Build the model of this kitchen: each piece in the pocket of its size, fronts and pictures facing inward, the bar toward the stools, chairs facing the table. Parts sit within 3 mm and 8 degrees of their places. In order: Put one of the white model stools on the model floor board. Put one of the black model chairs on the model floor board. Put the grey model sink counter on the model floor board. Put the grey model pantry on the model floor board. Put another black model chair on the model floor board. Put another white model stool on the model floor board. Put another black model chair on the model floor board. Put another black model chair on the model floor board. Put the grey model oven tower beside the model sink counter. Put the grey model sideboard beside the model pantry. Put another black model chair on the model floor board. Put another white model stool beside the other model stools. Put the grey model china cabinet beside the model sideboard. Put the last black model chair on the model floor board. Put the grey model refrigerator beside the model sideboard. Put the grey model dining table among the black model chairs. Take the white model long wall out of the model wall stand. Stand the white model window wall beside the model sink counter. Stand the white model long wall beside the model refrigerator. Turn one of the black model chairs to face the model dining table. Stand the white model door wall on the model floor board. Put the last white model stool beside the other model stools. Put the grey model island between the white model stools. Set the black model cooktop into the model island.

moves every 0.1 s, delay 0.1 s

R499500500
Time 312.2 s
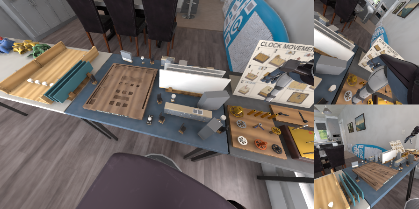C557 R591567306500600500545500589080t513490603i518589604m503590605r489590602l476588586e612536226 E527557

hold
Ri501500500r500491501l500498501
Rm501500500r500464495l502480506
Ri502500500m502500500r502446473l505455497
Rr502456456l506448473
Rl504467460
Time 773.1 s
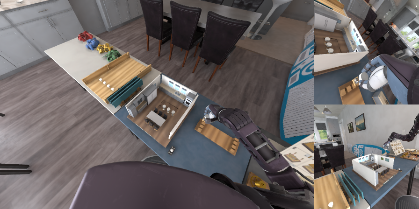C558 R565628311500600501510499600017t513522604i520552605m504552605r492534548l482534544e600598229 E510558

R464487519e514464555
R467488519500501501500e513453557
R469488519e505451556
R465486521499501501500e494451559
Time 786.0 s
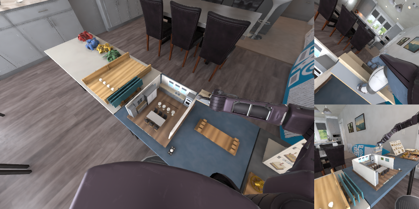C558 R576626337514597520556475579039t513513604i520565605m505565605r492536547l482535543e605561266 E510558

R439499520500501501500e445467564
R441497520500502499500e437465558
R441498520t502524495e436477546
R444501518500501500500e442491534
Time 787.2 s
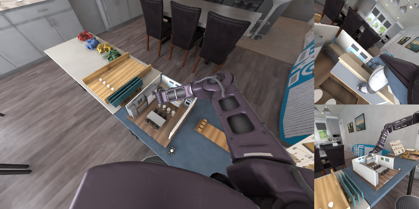C558 R524647355515597519559476577039t513513605i520565605m505565605r492536547l482535543e550566303 E510558

R500533499e494533491
R500531499e494531490
R500524499e495525490
R500514499
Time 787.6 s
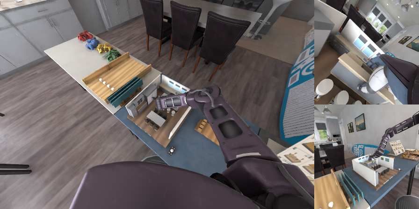C558 R524661355515597519559476577039t513513605i520565605m505565605r492536547l482535543e546578300 E510558

hold
hold
hold
R500499499498500502500
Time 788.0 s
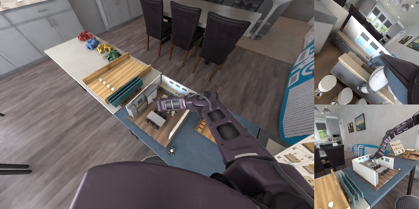C558 R524663355515597519559475577039t513513605i520565605m505565605r492536547l482535543e545582298 E510558

R500500499495500503500
R499503500e503506497
R499505499e501510496
R500505499
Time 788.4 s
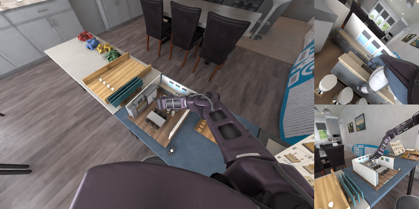C558 R524665355512598515560481578039t513513605i520565605m505565605r492536547l482535543e546583298 E510558

R500503499
R499502499
R499502499
hold
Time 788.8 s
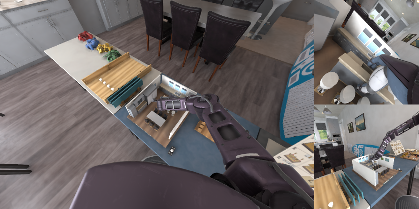C558 R524666355513598515560481578039t513513605i520565605m505565605r492536547l482535543e546585297 E510558

R499500499
hold
hold
R499501499t502519496i499490499m500491498
R499503499t500507499i500497499m500497499
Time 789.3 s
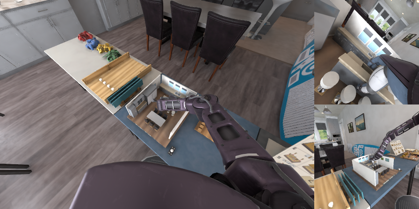C558 R524667355513598515560481578039t513513605i520565605m505565605r492536547l482535543e546585296 E510558

Rt500499500i500501500m500501500
Rt500497500i500503500m500503500
Rt500495500i500505500m500505500
Rt500483499i500516499m500516499r500500503l501498502
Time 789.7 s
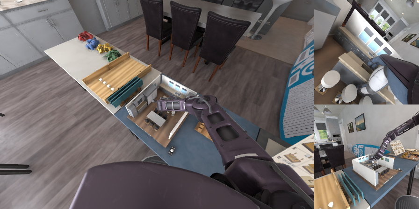C558 R524668355513598515560481578044t513511605i520568605m505568605r492536547l482535543e545586296 E510558

Rt500485500i500514500m500514500r500499503l501498503
Rt500490500r500498506l500499504
Rt500498500i500502500r500499503l500499503
Rr499500503
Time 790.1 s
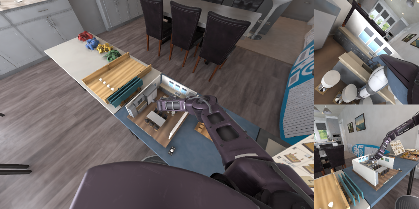C558 R524668355513598515560481578074t513496605i520582605m505582605r492534551l482533546e545586296 E510558

Rt500501500r500500502l500500501
Rr500500502l500500501
R500498500r500500503l500500501
R500491500r500500503l500500501
R499482500l501500501
R499471499l501500501
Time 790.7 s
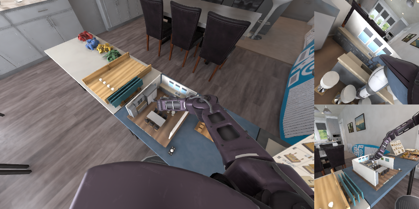C558 R524666355513598515560481578072t513497605i520582605m505582605r492534555l482533548e546585297 E510558

R500462498
R501461492499495501500l500500501e525469508
R502466485498489501500e530468505
R504471476496481501500e538468499
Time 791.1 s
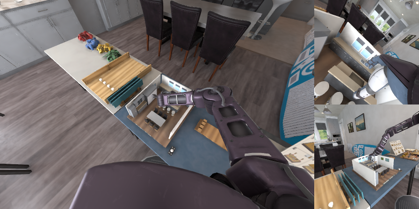C558 R524652354511598515558481580072t513497605i520582605m505582605r492534556l482533549e554575300 E510558

R505474468495475502500e545468493
R505477464494472502500e544469489
R505479462494471502500e541470486
R505482462494471501500e541477481
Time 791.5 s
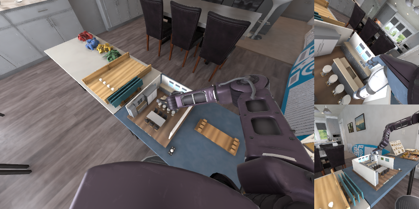C558 R526641342505599512529487595072t513497605i520582605m505582605r492534556l482533550e571562298 E510558

R505483463493471501500e543488474
R504485465494471500500e540493472
R504490467495474500500e533494474
R502499475496480500500e523500480
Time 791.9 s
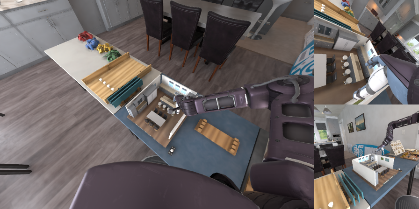C558 R528633327500600505487495599072t513497605i520582605m505582605r492534556l482533550e588555288 E510558

R501506483497486500500e512503488
R500506491498493499500e505502495
R499502497e502502498
Re502500499
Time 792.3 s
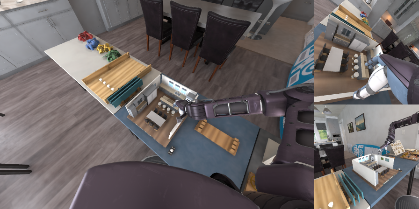C558 R529634319500600501466499594072t513497605i520582605m505582605r492534556l482533550e594556283 E510558

hold
hold
Re506513492
Re510525485
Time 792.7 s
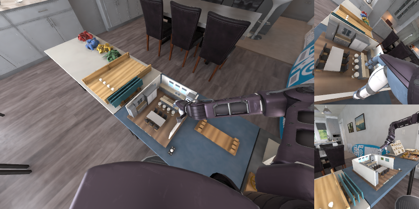C558 R529634319500600500466500594072t513497605i520582605m505582605r492534556l482533550e594556283 E510558

R500500500500500500500e511530481
Re508531481
Re506530481
Re503530482
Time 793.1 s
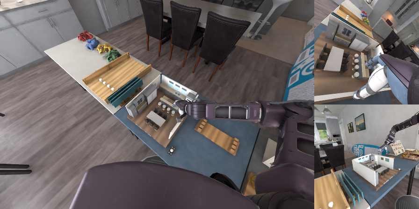C558 R529634319500600500466500594072t513497605i520582605m505582605r492534556l482533550e597567276 E510558

Re501530482
Re499530482
Re497529482
Re495529482
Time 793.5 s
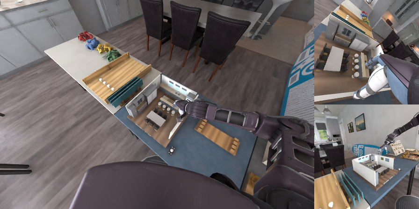C558 R529634319500600500466500594072t513497605i520582605m505582605r492534556l482533550e598580269 E510558

Re492530482
Re493524485
hold
hold
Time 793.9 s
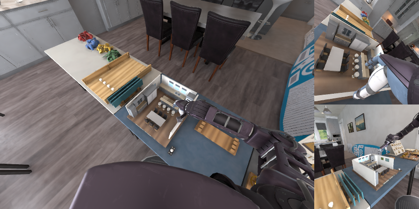C558 R529634319500600500466500594072t513497605i520582605m505582605r492534556l482533550e595592262 E510558

hold
R498499493500492500500t500503500i500496500m500497500
R497499486500484500500t500511500i500488500m500488500
R496500479501476500500t500511500i500488500
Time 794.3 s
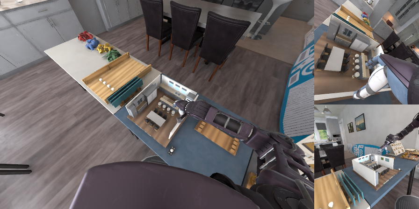C558 R529634318500600500462500593071t513497605i520581605m505582605r492534556l482533550e596591261 E510558

R495501474500471500500t500510500i500488500m500488500
R494500472500468500500t500510500i500489500m500488500
R494499472500467500500t500510500i500495500m500495500
R494500472499467500500i500495500m500494500
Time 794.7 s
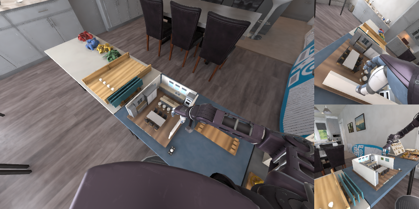C558 R527634308500600501429500570043t513510605i520566605m505567606r492534556l482533550e601586258 E510558

R494500472499467500500t500503500
R495500472499467500500m500498500r500499499
R495500471499467501500t500510498i499494499m500494498r500500498l500500499
R494500471499468500500t500501500i499500500m500499500r500500499l501500500
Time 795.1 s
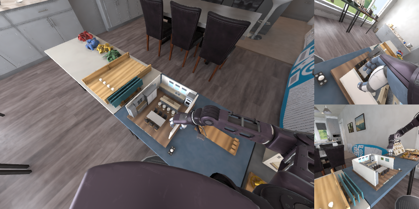C558 R525634296500600501404500529032t513517605i520561605m505561606r492534556l482533550e604580258 E510558

R494500472500468500500i500501500l500500501
R494502474500469500500r500500501l500500501
R495506476499471500500
R496514478499475500500m500501500
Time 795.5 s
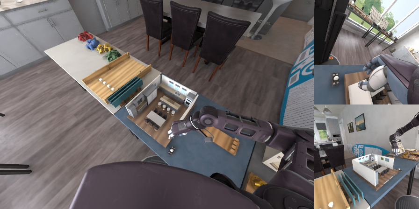C558 R523635284499600501401500483029t513518605i520560605m505560605r492534555l482533550e603578261 E510558

R496522481499479500500
R496533484499483499500
R497541489500487499500
R498549493500491500500e486520502
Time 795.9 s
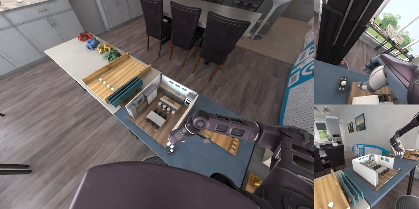C558 R522644276499600500412499453030t513518605i520561605m505561606r492534556l482533550e599583264 E510558

R499553495500495500500e485521501
R499547497
R499534499501499500500
R499517500
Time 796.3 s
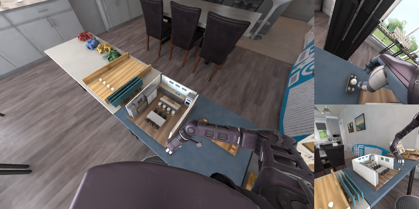C558 R522665274499600499417499445030t513518605i520561605m505561606r492534556l482533550e593592264 E510558

hold
R499500500
hold
R499501500
R500509500
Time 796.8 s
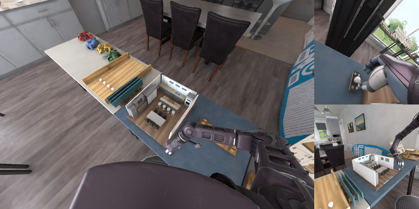C558 R522669274499600500417499444030t513518605i520561605m505561606r492534556l482533550e592595264 E510558

R500517500
R500519500
R500515500
R499508500
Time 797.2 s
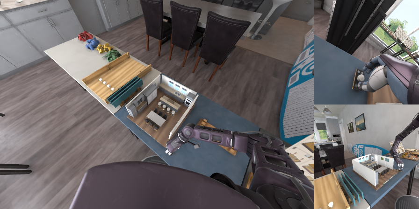C558 R522675274499600500417499444030t513518605i520561605m505561606r492534556l482533550e590597263 E510558

R499503500
hold
hold
Rt500507500i500494500m500494500
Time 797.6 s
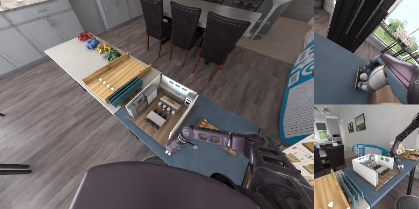C558 R522678274499600500417499444030t513518605i520561605m505561606r492534556l482533550e589598263 E510558

Rt500512500i500488500m500488500
Rt500506499i500494500m500495499
Rt500508498i499497499m500496498r500500499l500500499
Rt501514495i499495498m500494497r500500497l501500498
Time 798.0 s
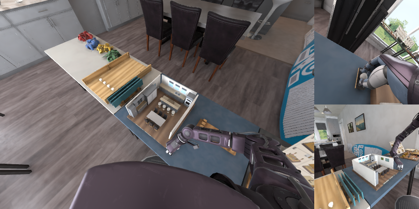C558 R522678274499600500417499444014t513526605i520553605m505553605r492534556l482533550e589598263 E510558

Rt502520493i498490497m500490497
R499497500m500490497l501500498
R499485500r500500498l501500498
R499470501500501500500m499491496r500500498
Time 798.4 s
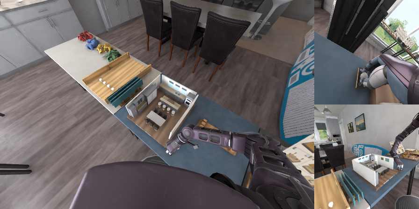C558 R522676274499600500417499444010t513529604i520552605m506552605r492534553l483533548e589598263 E510558

R499454503500502500500r500500498l500500498
R499443505500503500500r500500498l500500498
R500440508499504500500e517471506
R500442511499507500500t501517494r500500498l500500498
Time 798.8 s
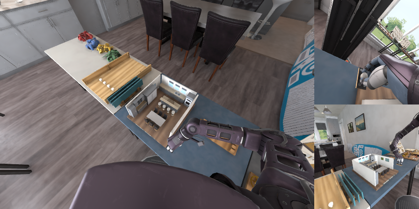C558 R522656276499600501415500447010t513529604i520552605m505551605r492534550l483533546e595590263 E510558

R499447517499510500500
R499454522499512500500
R500464528499515500500r499501499l500501499
R500474533500518500500
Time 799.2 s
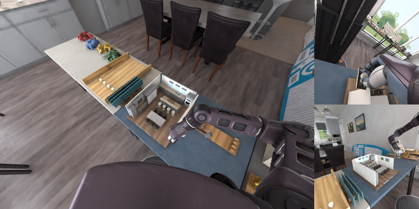C558 R523635284499600500408499461010t513529604i519552605m504552605r492534549l482533544e600579266 E510558

R500485540500522500500
R500494546500526500500
R500499552500529500500r500501499l500501499
R500501556500531500500e492499512
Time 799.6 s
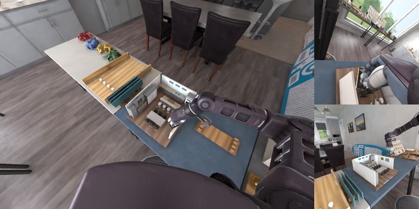C558 R523629302499600500400499494010t513529604i519552605m504552605r491535548l482534544e600576268 E510558

R500502558501532500500e490499514
R500502558501532500500
R501502558501533500500
R501502556501532500500
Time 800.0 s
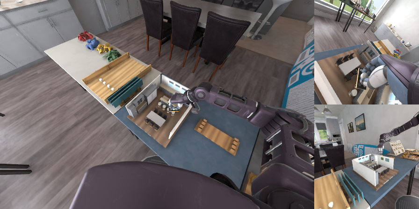C558 R524630326499600499408499540010t513529604i519552605m504552605r491535547l482535543e595577274 E510558

R500507552501530500500
R500514547502527500500
R500523539502522499500
R499530530501517499500
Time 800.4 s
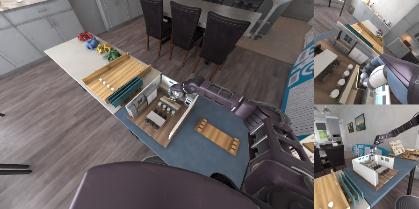C558 R525635348499600500433499574010t513529604i519552605m504552605r491535547l482535543e587580281 E510558

R499538520501512500500
R499543512501508500500
R499538505
R499528501501501499500
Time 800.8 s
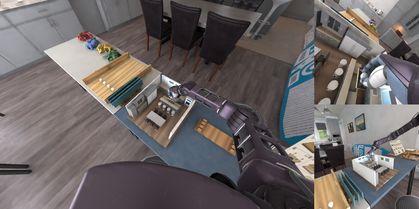C558 R525650356499600500445499584010t513529604i519552605m504552605r491535547l482535543e577588284 E510558

R499515499e495504501
Rt500516494i499491497m500490495r500501499
hold
hold
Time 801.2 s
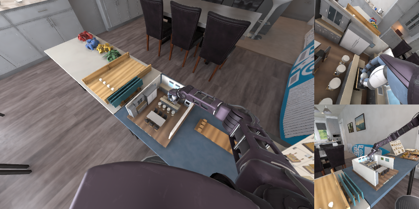C558 R525656356499600501446499584010t512529604i520552605m505551605r491536547l482535543e574590284 E510558

R499501498500501502500
R500502498500502503500
R500504498500502503500
R500505498
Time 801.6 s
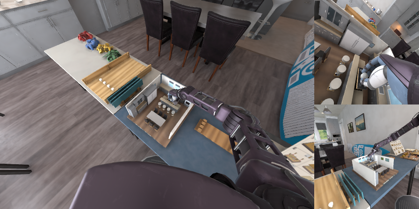C558 R525656356496600501447497585010t512529604i520551605m505551605r492536547l482535543e574591284 E510558

R499505499
R498504500
R498504500
R499503499
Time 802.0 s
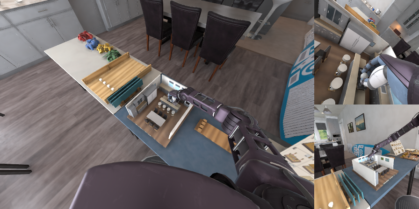C558 R525658356495600501448497585010t512529604i520551605m505551605r492536547l482535543e573592283 E510558

hold
hold
R500502500
Rt502517494i499493497
hold
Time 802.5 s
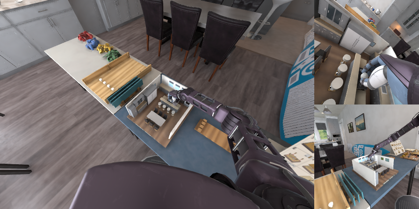C558 R525659356495600501448496585010t512528604i520551605m505551604r492536547l482535543e573592284 E510558

Rt502513496i499494498m500493497
R500503499t500504499i499498500m500498499
R499504499t500499500i500501500m500501500
R499504500t499497500i500503500m500503500
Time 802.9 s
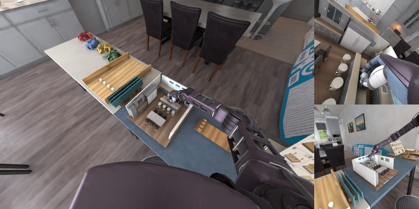C558 R525659356495600501448496585011t512527604i520552605m505551604r492536547l482535543e573592283 E510558

Rt500496500i500505500m500506501
Rt500494500i500506500m500509502r500499504l500500502
Rt500494500i500504500m501510502r500499503l500499503
Rt500491500i500504500m501513503r500498506l500498505
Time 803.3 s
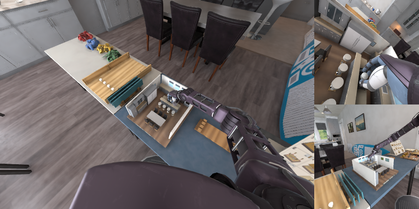C558 R525659356495600501448496585018t512524604i520557605m505553603r492536548l482535544e573593284 E510558

R500500499t500492500m501513503r500500503l500499503
R500498499t500493500m501512503r500501503l500500503
R499498500t500499500m501510503r500500502l500500502
Rt500502500r500500502
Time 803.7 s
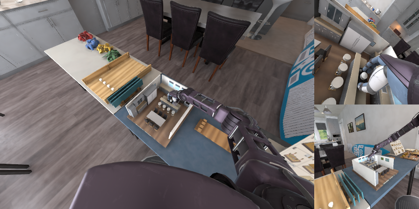C558 R525659356495600501448496585035t512515604i520560605m506565605r492535553l481533548e573592283 E510558

Rt500503500m500503501l501500501
Rm500500501r500499501l501500501
Rm500499500
Rm500497500
R499500499500500499500m499496500r500500501
R498500498502499497500m499496500
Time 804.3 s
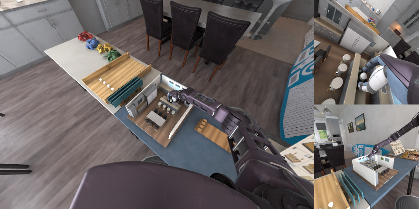C558 R525659356495600501448496585033t512518604i520560605m506567606r492534555l482533550e573592283 E510558

R498500498504499494500m499496499
R497500498507499491500m500496499
R496499498508498490500
R495499497508498491500
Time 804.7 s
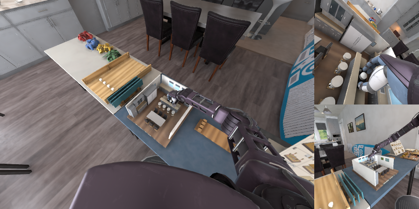C558 R525659355503600507446496584030t512518604i520560605m505562606r492534556l482533550e573593282 E510558

R496499498506498493500
hold
R499500500501500499500
hold
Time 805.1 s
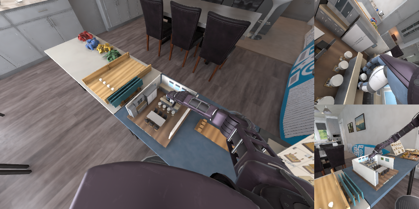C558 R524659355513598515444494582030t512518604i520560605m505561605r492534556l482533550e573595281 E510558

hold
R499499499t500505501i500495501m500494500
Rt500511501i500489501m500488500
Rt500511500i500489500
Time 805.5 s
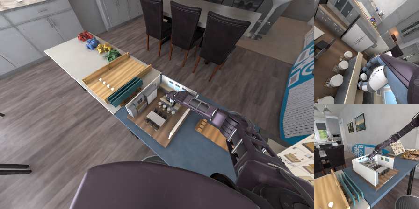C558 R524659355513598516444494583025t512520605i520558606m505558606r492534556l482533550e573596281 E510558

Rt500505499m500494499
Rt501504499i499496499
Rt501511497i498494498m500495498r500500498l500500499
Rt502519494i498491497m500493497l500500498
